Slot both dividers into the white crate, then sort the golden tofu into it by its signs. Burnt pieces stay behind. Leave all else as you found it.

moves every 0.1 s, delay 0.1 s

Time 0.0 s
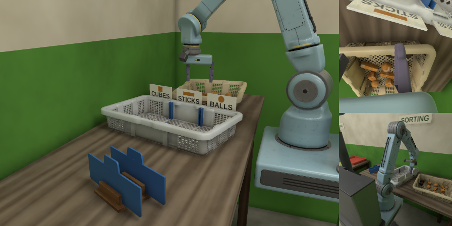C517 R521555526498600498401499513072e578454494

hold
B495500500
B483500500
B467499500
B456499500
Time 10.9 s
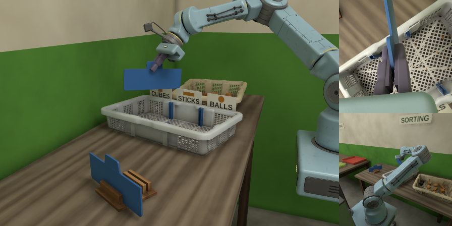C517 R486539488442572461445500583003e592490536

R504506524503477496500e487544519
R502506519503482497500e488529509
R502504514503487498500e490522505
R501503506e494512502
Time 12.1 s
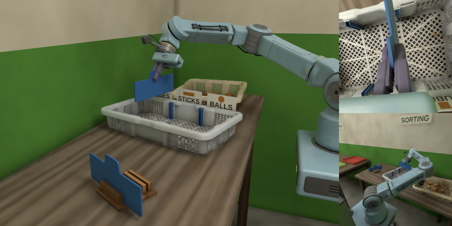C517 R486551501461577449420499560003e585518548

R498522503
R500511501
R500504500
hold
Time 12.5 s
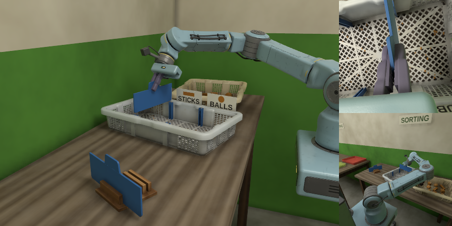C517 R485559502461577449420498559003e584523549

hold
R500500500
R501502500500499500500
R501504500
R501505500
R500506499
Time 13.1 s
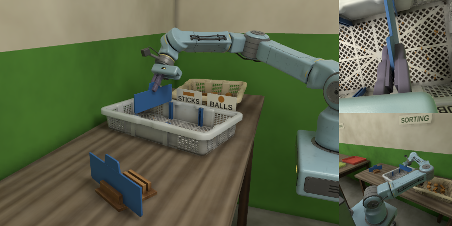C517 R486560502461577449419498559003e584524549

R500506500
R500505500
hold
hold
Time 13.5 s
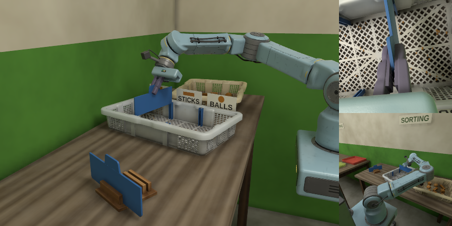C517 R486562502461577449419498559003e584525550

hold
R500506500
R500512500
R500517501
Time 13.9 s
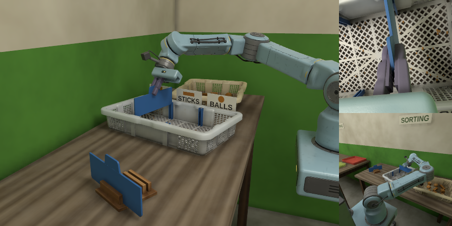C517 R486563502461577449419498559003e584526550

R500520501
R500523500
R500521500
R500516500
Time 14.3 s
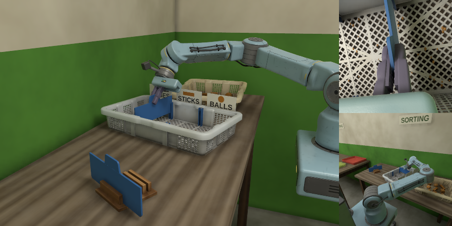C517 R486572502461577449419498559003e584531551

R500511500
R500506500
R500502500499499500510
hold
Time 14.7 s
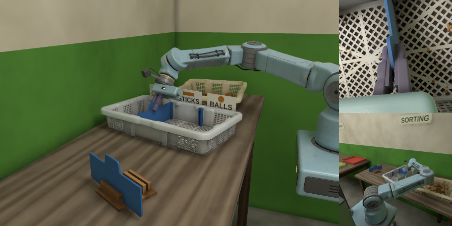C517 R486577502461577449419498559003e584534552

R500501500500500500500
hold
hold
R499499501
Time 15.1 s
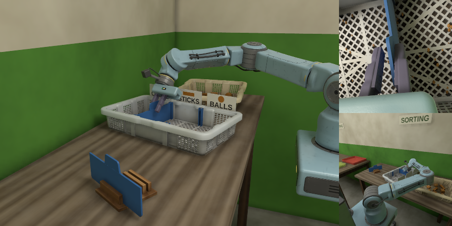C517 R486577502462576448419499558016e584535552

R498499502
R498500501
hold
hold
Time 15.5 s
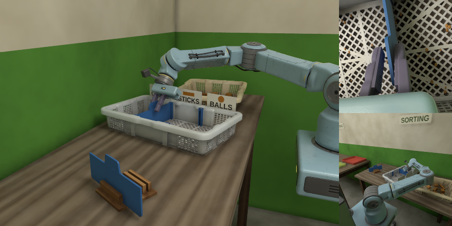C517 R485577503462576448419499558016e584535551

hold
hold
R500488500
R500475500
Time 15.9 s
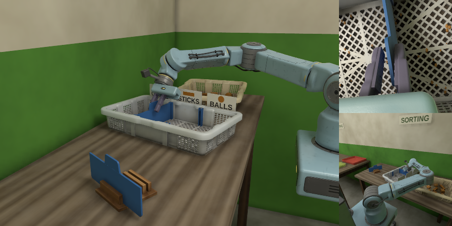C517 R485577503462576448419499558016e584535551

R500461497e501479496
R500453493e499473493
R498450483500503500500e497465488
R496454472500507500510e497460484
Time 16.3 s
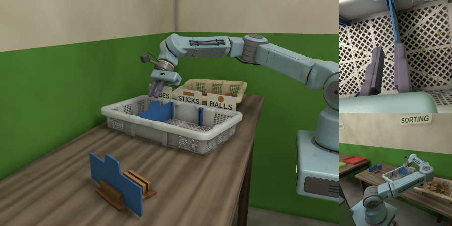C517 R485562501461576448419499559016e584526549

R495465461500515500500e498454480
R494478457500523500500
R493489454499526500500
R493496455499525500500
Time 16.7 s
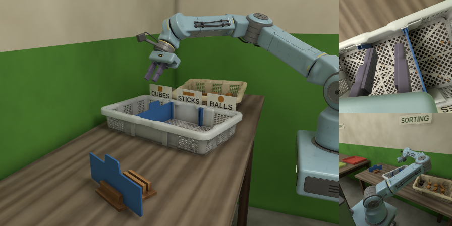C517 R483546486451577458434499575026e583505540

R494500456500525501500
R495501458500523501500
R496500460499522501500
R496500463499521500500
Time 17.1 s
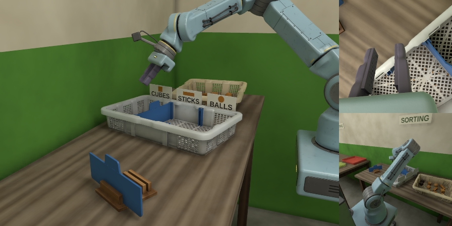C517 R480545467439576478465499594026e580479515

R496499465500521500500e492478436
R496500465500521500500
R496500464500521501500e488495451
R497499461500522501500e483504460
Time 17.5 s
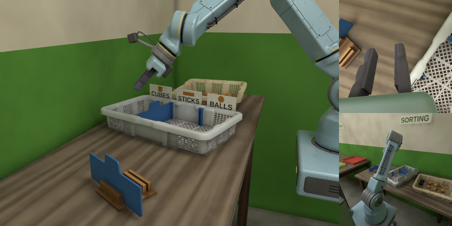C517 R478545452435576498496500600026e576469487

R496501458500524501500e477513465
R496502456500526500500e475517458
R496503453500527500500e476519448
R497504453500527501500
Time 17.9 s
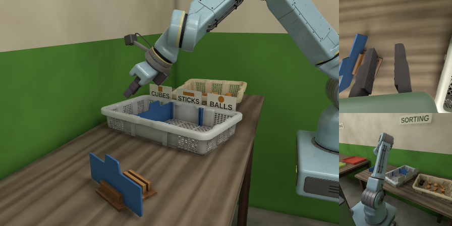C517 R476545434438575521532500595026e567473469

R498506454500526501500
R498507458500524500500
R499507467500519500500
R499506476500514500500
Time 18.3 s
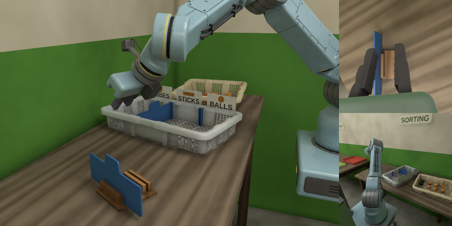C517 R475547414450575543565500576026e559484444

R500502488500507500500
hold
hold
hold
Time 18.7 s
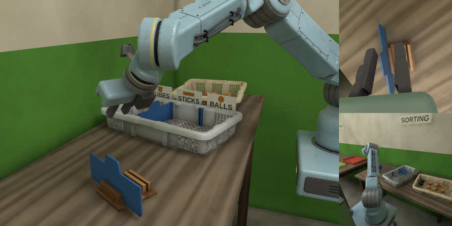C517 R475548407456575549575500567026e556490435

R497509495
R496517490
R494526484501501500500
R493530481
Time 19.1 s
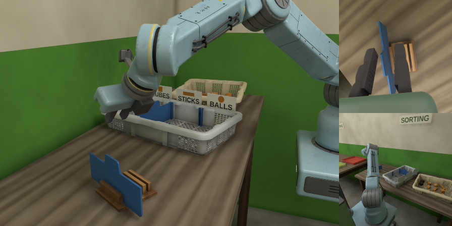C517 R474552405456575549574500567026e555493433

R493533482
R495530487e490524490
R497529492
R498528495
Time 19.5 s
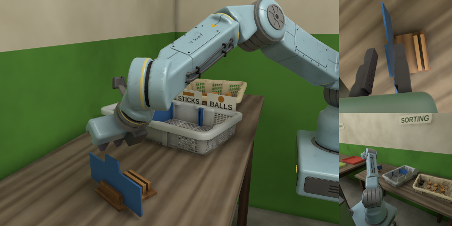C517 R471565398456574550575500566026e551504426

R498522497
R496516497
R497509498
R499502499
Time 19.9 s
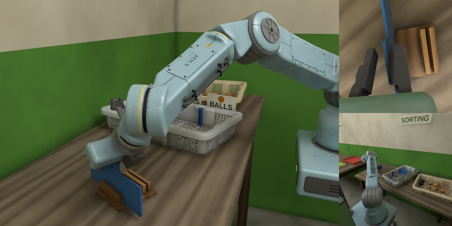C517 R470575396456574550575500566026e548511424

hold
R500500500500500500474
hold
hold
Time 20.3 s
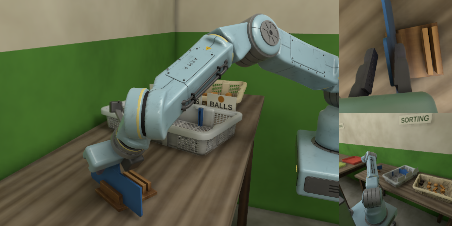C517 R470576396456574550575500566025e548511424

hold
hold
hold
hold
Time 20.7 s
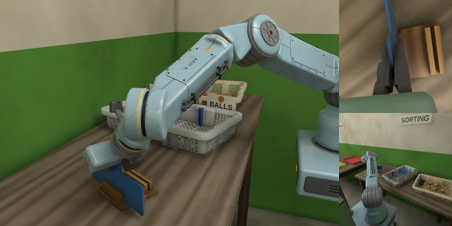C517 R470576396456574550575500566003e548511424

hold
R500491500
R500480500
R501467501
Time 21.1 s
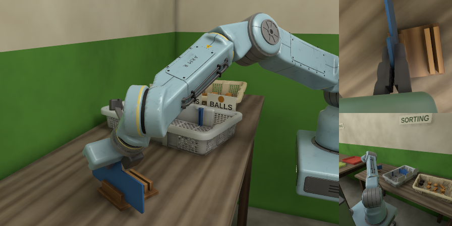C517 R470573396456574550575500566003e549511424

R501457503
R504450509
R507447516500499500500
R511454524500493501500e515457532
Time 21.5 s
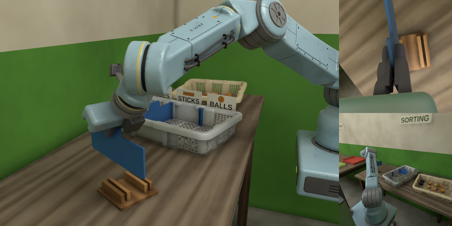C517 R471554399455574550575500566003e552502426

R513466529501486501500
R514475533502481503500
R514483533503479504500
R515490535503477505500
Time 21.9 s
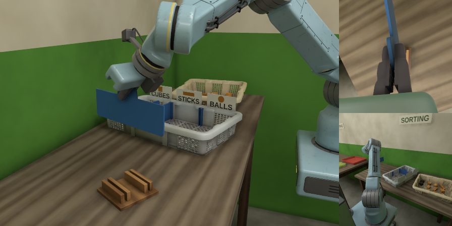C517 R477540412443571540558501581003e561482443

R516495538503475505500
R518497539502475505500e533470547
R519500539501474505500e534475545
R519500538501475503500e535479540
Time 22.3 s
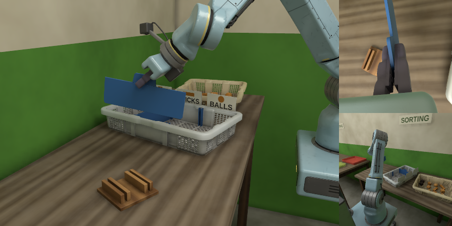C517 R484538428426565518524500597003e575466463

R518500536500476502500
R516501533500477501500
R516501533500479499500
R516501531500480498500
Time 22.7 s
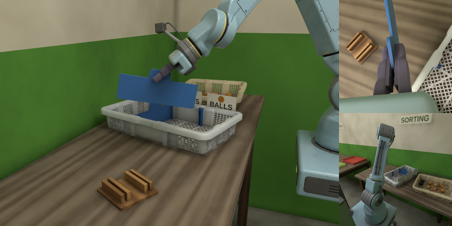C517 R492538444423563491488500599003e589459479

R516502532501479497500
R518503538501476496500
R520503540502474495500
R520504541503475495500
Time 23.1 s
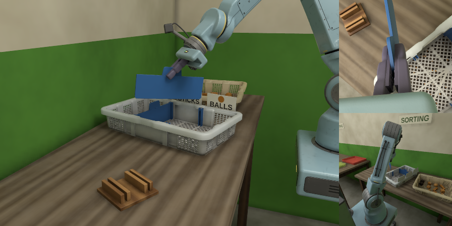C517 R501539459434567467456500590003e599458491

R520505540504475495500
R519506538503477495500
R516506532502481496500e501510525
R511505525502485498500e500510522
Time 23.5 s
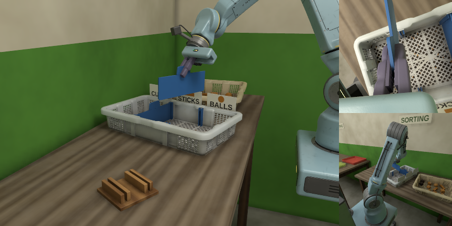C517 R510541475454574450427500568003e603459499

R505504516501491500500e499507514
R501502506500497500500
hold
hold
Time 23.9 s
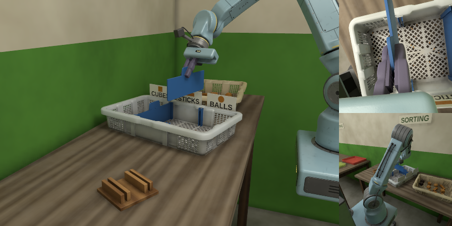C517 R513542480461574446419500559003e603462505

hold
R499501500
R499509502
R499518505
R499526507
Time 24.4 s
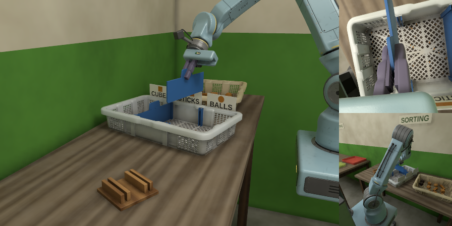C517 R513545481461574446420500559003e602462506

R499530507
R500527505
R500521503
R500511501
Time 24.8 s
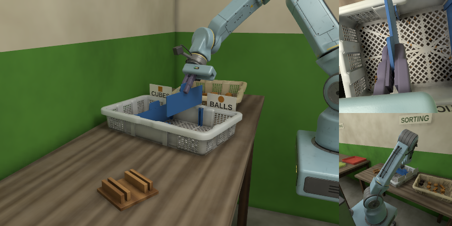C517 R512557483461574446419500559003e597468513

hold
hold
hold
hold
R500501500501499500500
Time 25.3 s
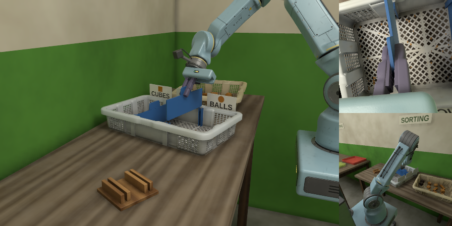C517 R512559483461574446419500559003e596469515

R500504500
R500505500
R501505500
R501505500
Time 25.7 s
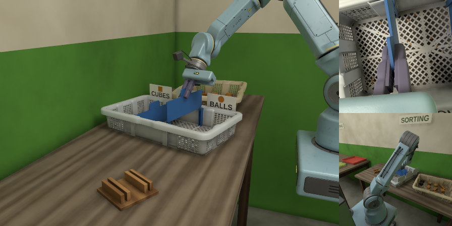C517 R513560484461575446419500559003e596470515

R500505500
R500504501
R500502501500500501500
hold
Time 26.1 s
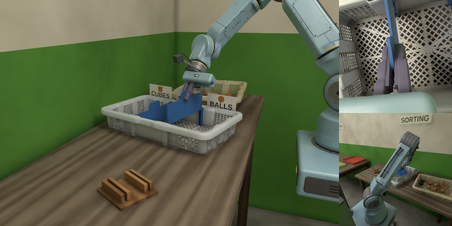C517 R513562484461575446419500559003e595471516

hold
R499505500
R499511500
R499517500
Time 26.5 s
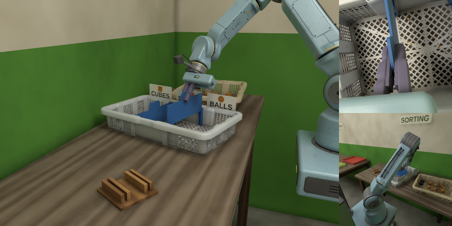C517 R513564483461575446419500559003e595472517

R500520500
R500522501
R500521501
R500517500
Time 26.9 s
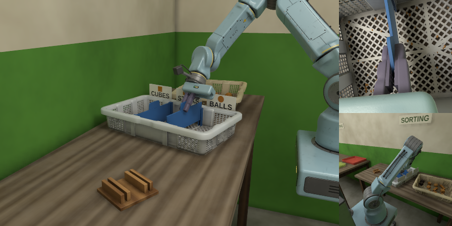C517 R513573483461575446419499559003e591477521

R500511500
R500506500
R500501500500500500510
R500500500
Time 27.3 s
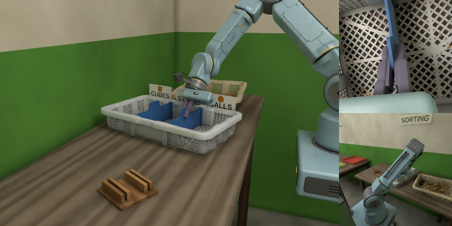C517 R512577483461575446419499559003e589480524

hold
hold
hold
R499500501
R498500502e500503503
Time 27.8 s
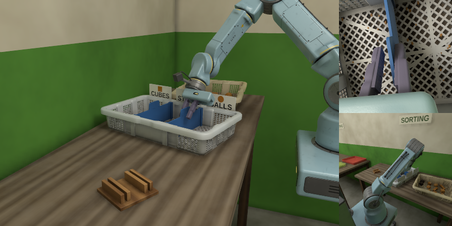C517 R512577483461575446419499559016e589480524

hold
hold
hold
hold
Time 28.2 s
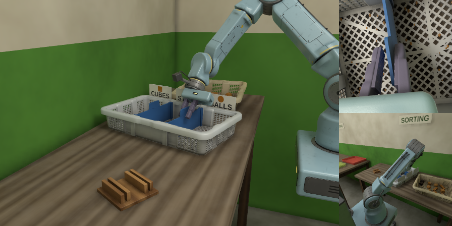C517 R512577484461575446419499559016e589481525

R500489500
R500476500
R500463500
R500454500
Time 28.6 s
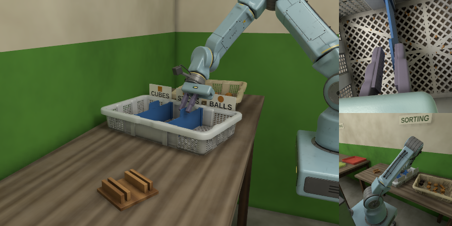C517 R512570484461575446419499559016e591477522

R502446503
R504443508
R507446519500502500500e528478481
R511451530500505500530
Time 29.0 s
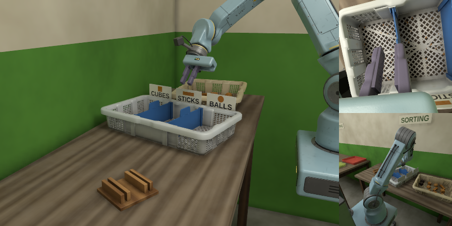C517 R513546487460575447419499559016e600465510

R515463543499512500500
R517475551499518500500
R519486557499521500500
R521494559500522500500
